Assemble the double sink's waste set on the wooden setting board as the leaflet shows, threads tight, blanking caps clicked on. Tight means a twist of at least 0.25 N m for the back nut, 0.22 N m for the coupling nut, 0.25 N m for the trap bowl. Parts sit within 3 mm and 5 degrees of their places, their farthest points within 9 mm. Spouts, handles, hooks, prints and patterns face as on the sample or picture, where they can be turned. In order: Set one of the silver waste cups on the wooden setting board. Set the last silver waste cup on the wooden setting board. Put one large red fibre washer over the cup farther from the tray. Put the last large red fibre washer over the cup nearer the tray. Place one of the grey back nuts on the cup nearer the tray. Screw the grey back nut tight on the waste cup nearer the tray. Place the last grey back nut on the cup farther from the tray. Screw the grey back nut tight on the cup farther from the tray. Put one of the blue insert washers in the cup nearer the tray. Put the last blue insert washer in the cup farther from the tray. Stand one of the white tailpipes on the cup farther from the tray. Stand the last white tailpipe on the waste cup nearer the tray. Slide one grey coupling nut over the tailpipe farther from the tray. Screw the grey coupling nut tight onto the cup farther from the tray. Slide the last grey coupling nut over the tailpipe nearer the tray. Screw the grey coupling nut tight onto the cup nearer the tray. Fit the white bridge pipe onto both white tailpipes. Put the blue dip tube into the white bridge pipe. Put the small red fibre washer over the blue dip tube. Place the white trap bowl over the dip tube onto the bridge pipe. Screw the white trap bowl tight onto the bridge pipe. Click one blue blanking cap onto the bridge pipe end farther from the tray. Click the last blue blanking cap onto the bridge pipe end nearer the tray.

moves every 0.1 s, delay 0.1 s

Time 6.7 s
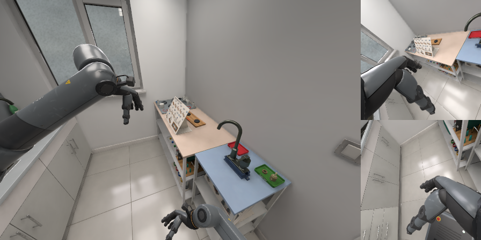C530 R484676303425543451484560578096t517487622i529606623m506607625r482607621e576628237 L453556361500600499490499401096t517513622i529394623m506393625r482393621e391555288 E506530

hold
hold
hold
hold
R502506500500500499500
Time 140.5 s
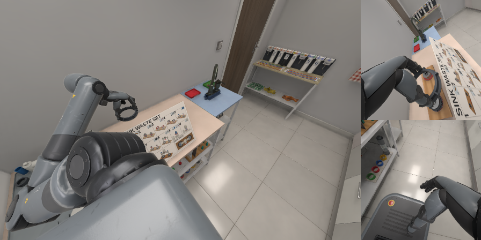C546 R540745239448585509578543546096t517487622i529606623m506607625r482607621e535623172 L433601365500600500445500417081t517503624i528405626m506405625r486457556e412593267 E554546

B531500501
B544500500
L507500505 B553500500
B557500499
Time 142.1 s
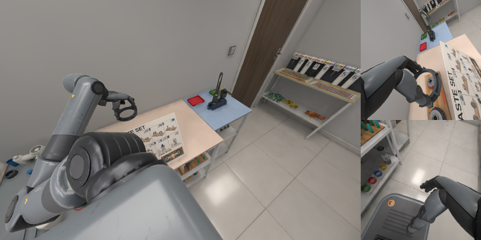C546 R539745239448585508578543546096t517487622i529606623m506607625r482607621e534623172 L433601365499600500445500417081t516503624i528405626m506405625r486457556e411593267 E554546

B520501565
B517501558
B514501546
Lt503453497i499521502 B509501530
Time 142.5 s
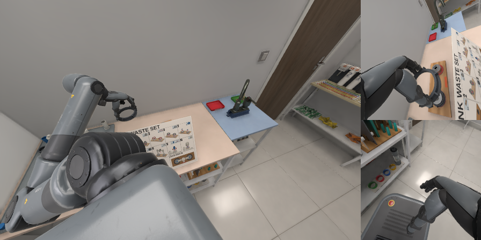C546 R540745239448585508578543546096t517487622i529606623m506607625r482607621e535623172 L433601365500600500445500417081t516503624i528405626m506405625r486457556e412593267 E554546

R500500499 L501499500 B504500513
hold
L500500499
hold
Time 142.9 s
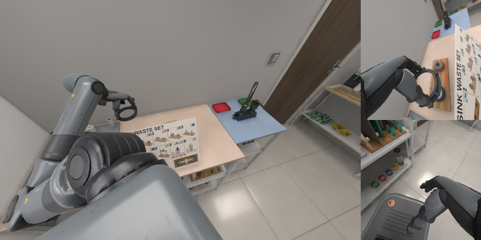C546 R540745239448585508578543546096t517487622i529606623m506607625r482607621e535623172 L433601365500600500445500417081t516503624i528405627m506405625r486457556e412593267 E554546

hold
hold
hold
hold
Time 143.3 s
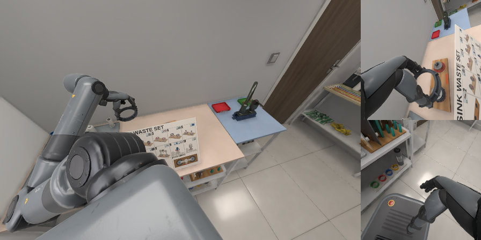C546 R540745239448585508578543546096t517487622i529606623m506607625r482607621e535623172 L433602365500600500445500417081t516503624i528405627m506405625r486457556e412593267 E554546

L500486499e503506511
L500471500e501505520
L501458500500503500500
L500451500500505500500
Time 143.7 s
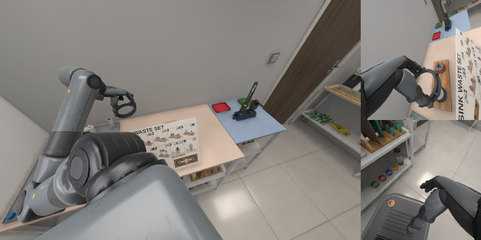C546 R540745239448585508578543546096t517487622i529606623m506607625r482607621e535623172 L433590365500600500443500417081t516503624i528405627m506405625r486457556e411593274 E554546

L499447500500506500500
L500447500499506500500
L504447502499507500500
L509451507500507500500
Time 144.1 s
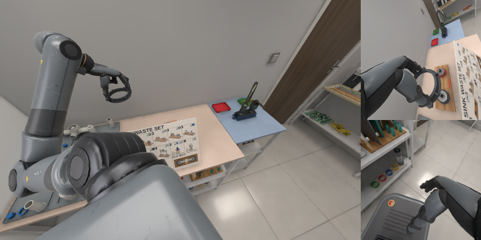C546 R540745239448585508578543546096t517487622i529606623m506607625r482607621e535623172 L434567366500600500436500423081t516503624i528405627m506405625r486457556e405581287 E554546

L520463517500507500500
L530479526500506500500
L535500531500506500500
L536518531500507500500
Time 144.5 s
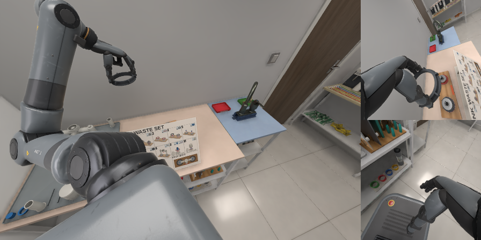C546 R540745239448585508578543546096t517487622i529606623m506607625r482607621e535623172 L445558376499600500429499430081t516503624i528405627m506405625r486457556e405571301 E554546

L536525531501507499500
L536527531501506499500e506496517
L536527530501506500500
L535527530501507500500t504454497i499521502
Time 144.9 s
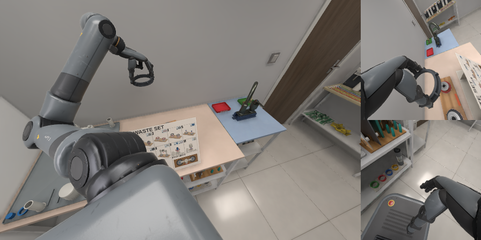C546 R540745239448585508578543546096t517487622i529606623m506607625r482607621e535623172 L460569389500600499422499437081t516503624i528405627m506405625r486457556e408568309 E554546

L535530530501507499500
L533534528501507499500
L527540523501506500500
L520546518501506500500e506502508
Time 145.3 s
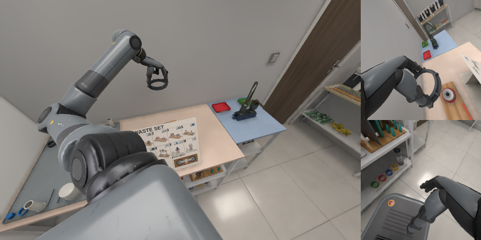C546 R540745239448585508578543546096t517487622i529606623m506607625r482607621e535623171 L474583401499600499416499446081t517503624i528405627m506406625r486457556e412567317 E554546

L514550512501507499500e504506503
L510552507501507499500
L506554505501507499500
L503556503500507499500
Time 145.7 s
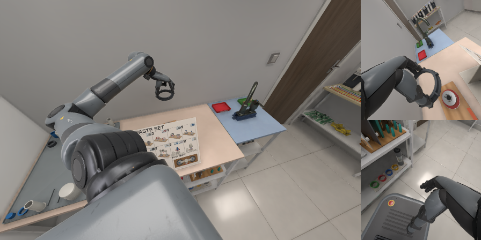C546 R540745239448585508578543546096t517487622i529606623m506607625r482607621e535623172 L479606405500600500411500455081t517503624i528405627m506406625r486457556e414571319 E554546

L502555501500506500500
L501554500501506500500
L500553499501507500500e506515499
L500553499500507500500e509515502
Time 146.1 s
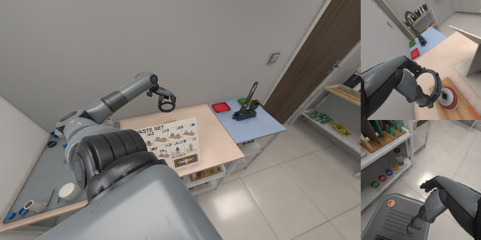C546 R540745239448585508578543546096t517487622i529606623m506607625r482607621e535623172 L479629405500600500407500464081t517503624i528405627m506406625r486457556e417578319 E554546

L500553500500506500500e512518503
L500553501500506499500e514519503
L500547500500505500500
L501539500501504500500
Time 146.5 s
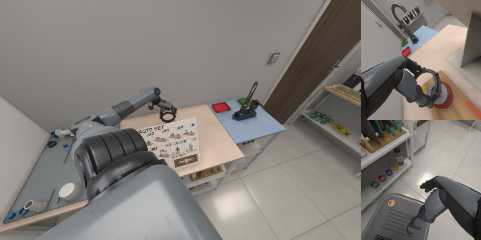C546 R540745239448585508578543546096t517487622i529606623m506607625r482607621e535623172 L479652405500600499404500472081t517503624i528405627m506406625r486457556e423586321 E554546

L500530500
L500522500
L500513499500500500500
L500506499
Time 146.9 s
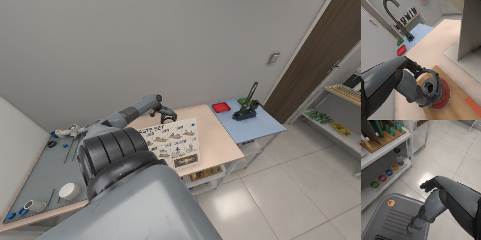C546 R540745239448585508578543546096t517487622i529606623m506607625r482607621e535623172 L479662405500600500403500474081t517503624i528405627m506406625r486457556e427590322 E554546

hold
L500500500i499521501
L500500500i499521501
Li499521501
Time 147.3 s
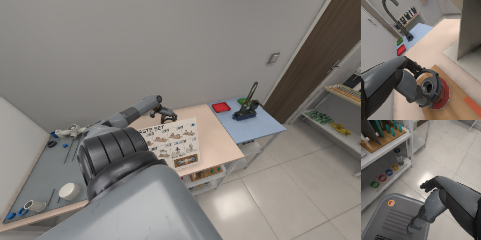C546 R540745239448585508578543546096t517487622i529606623m506607625r482607621e535623172 L479663405500600500403500474081t517503624i528405627m506406625r486457556e427590322 E554546

Li499521502m499528497
hold
hold
L501499500
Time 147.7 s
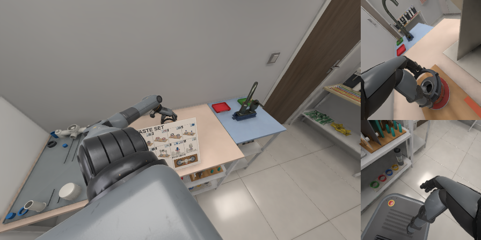C546 R540745239448585508578543546096t517487622i529606623m506607625r482607621e535623172 L479663405500600500403500474081t517503624i528405627m506406625r486457556e427590321 E554546

L505499500500501499500e499493505
L511499499500503498500e498484512
L513499498500504498500e497475516
L511500497500503498500e497468518
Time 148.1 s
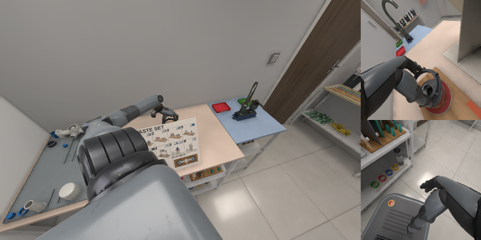C546 R540745239448585508578543546096t517487622i529606623m506607625r482607621e535623172 L483663405503600500403502478081t517503624i528405627m506406625r486457556e426584326 E554546

L503501497499501499500e499463519
L494501499499499501500e501463517
L488500501500497502500e502467514
L487500502500496502500e501475508
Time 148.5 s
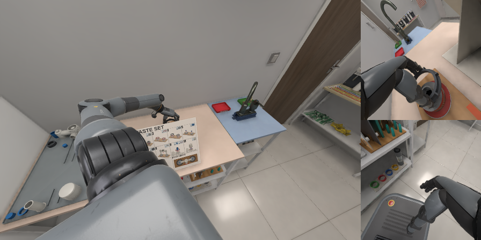C546 R540745239448585508578543546096t517487622i529606623m506607625r482607621e535623172 L481663404502600500403501476081t517503624i528405627m506406625r486457556e427569333 E554546

L491500502500497501500e501486504
hold
L500499500
hold
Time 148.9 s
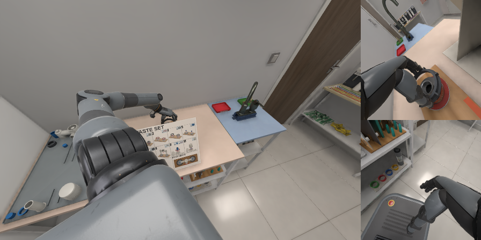C546 R540745239448585508578543546096t517487622i529606623m506607625r482607621e535623172 L479663405501600500403501474081t517503624i528405627m506406625r486457556e427565334 E554546

hold
Li499521501m499528496
Li499521501m499528496
L499501500t503454497i499521501m499528496
L497503499501500500500i499521501m499528496
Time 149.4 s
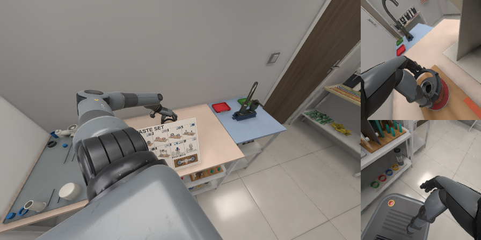C546 R540745239448585508578543546096t517487622i529606623m506607625r482607621e535623172 L479663405501600500403500474081t517503624i528405627m506406625r486457556e427565334 E554546

L497504499i499521502m499528496
L497504499501500501500i499521502m499528496
L498504499501500501500i499521502m499528496
L498505499501500500500i499521501m499528496
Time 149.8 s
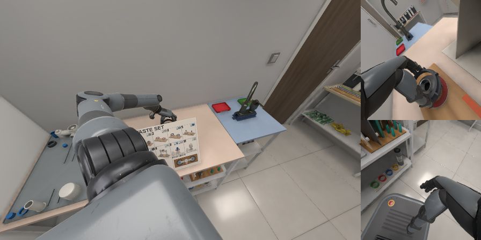C546 R540745239448585508578543546096t517487622i529606623m506607625r482607621e535623172 L477665405500600501403500474081t517503624i528405627m506406625r486457556e426566334 E554546

L499505500i499521501m499528496
L500505500i499521501m499528496
L500506500i499521501m499528496
L500506500i499521501m499528496
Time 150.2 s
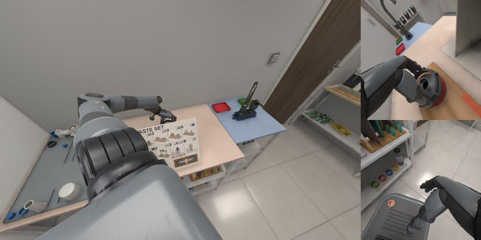C546 R540745239448585508578543546096t517487622i529606623m506607625r482607621e535623172 L477668404500600502403501474081t517503624i528406627m506406625r486457556e427569333 E554546

L500505500i499521501m499528496
L500505500i499521502m499528496
L500505499i499521502m499528496
L500505499i499521502m499528496
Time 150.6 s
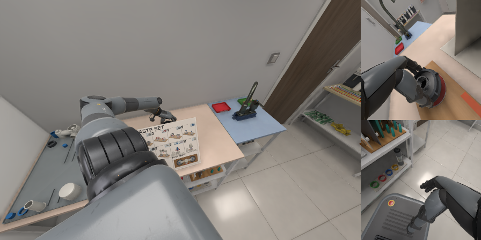C546 R540745239448585508578543546096t517487622i529606623m506607625r482607621e535623172 L477670404500600502403501474081t517503624i528405627m506406625r486457556e427571333 E554546

L500505500i499521501m499528496
L500505500i499521501m499528496
L500506500i499521501m499528496
L500506500i499521501m499528496
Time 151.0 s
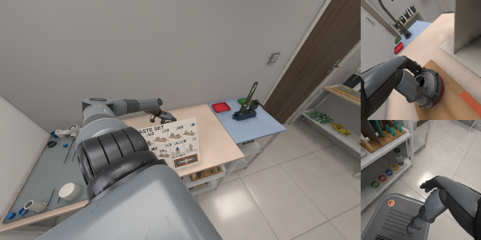C546 R540745239448585508578543546096t517487622i529606623m506607625r482607621e535623172 L477672404500600502403501474081t517503624i528405627m506406625r486457556e428573333 E554546

L500505500i499521501m499528496
L500505500i499521501m499528496
L500505500i499521502m499528496
L500505500i499521502m499528496
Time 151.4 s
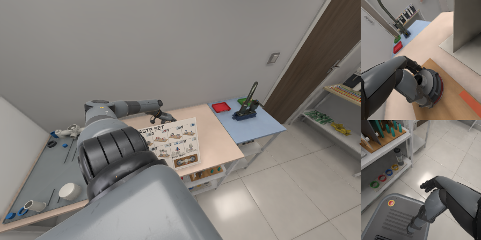C546 R540745239448585508578543546096t517487622i529606623m506607625r482607621e535623172 L477675404500600502403501474081t517503624i528405627m506406625r486457556e429575333 E554546

L499504500500506500500i499521501m499528496
L500500500500500500500i499521501m499528496
Li499521501m499528496
Lt503454497i500521501m499528496
